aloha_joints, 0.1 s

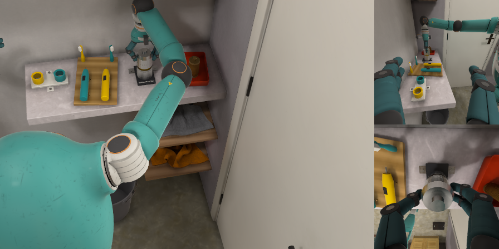R joints 94 50 -61 58 -96 97 -78, 624 -264 104, 1 0 -100, 26 -97 0, 49, tips 0 -33 145, 12 33 146, -12 34 146. L joints 40 39 16 95 -62 88 -147, 480 208 215, 10 -99 -7, -99 -9 -6, 126, tips 0 75 145, 12 -74 147, -12 -74 147. Torso joints 454. Base. Camera -618 -320 1357, 60 -6 -80, -2 -100 6
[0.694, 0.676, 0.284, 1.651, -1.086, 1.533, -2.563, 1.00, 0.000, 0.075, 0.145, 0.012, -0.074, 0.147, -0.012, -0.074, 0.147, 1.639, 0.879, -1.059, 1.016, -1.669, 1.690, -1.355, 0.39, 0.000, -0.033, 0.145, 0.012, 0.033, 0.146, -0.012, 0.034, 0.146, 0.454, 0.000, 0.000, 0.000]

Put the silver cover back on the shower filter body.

[0.695, 0.676, 0.284, 1.652, -1.086, 1.532, -2.562, 1.00, 0.000, 0.075, 0.145, 0.012, -0.074, 0.147, -0.012, -0.074, 0.147, 1.634, 0.879, -1.052, 1.008, -1.664, 1.691, -1.164, 0.27, 0.000, 0.001, 0.132, 0.012, 0.005, 0.138, -0.012, 0.005, 0.139, 0.453, 0.000, 0.000, 0.000]
